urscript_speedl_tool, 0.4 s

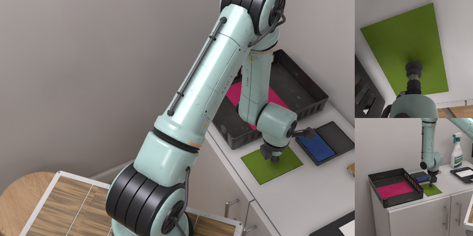R 242 1047 693, 11 99 10, 39 5 -92, 0. Camera 1068, -3 77 63, 100 4 0

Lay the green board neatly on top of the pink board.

speedl(in_tool([-0.006, -0.015, 0.019, 0.00, 0.00, 0.00]), a=5)
rq_move(255)
